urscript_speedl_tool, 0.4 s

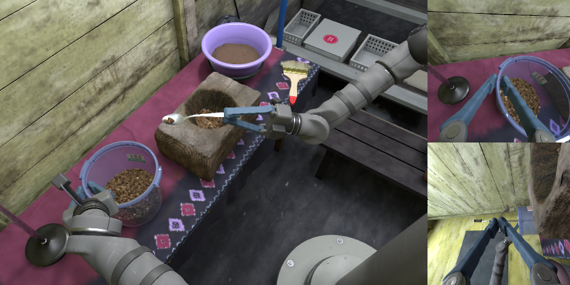R 23 642 543, -97 -24 -2, -24 97 -3, 0. L -320 691 353, -42 61 67, 85 0 53, 9. Camera 850, -2 81 58, 100 2 0

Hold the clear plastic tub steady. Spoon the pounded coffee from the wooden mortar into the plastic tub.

speedl(in_tool([-0.140, 0.028, 0.129, 0.01, -0.06, 0.02]), a=5) # right
rq_move(255) # right
speedl(in_tool([0.000, 0.000, 0.000, 0.00, 0.00, 0.00]), a=5) # left
rq_move(255) # left
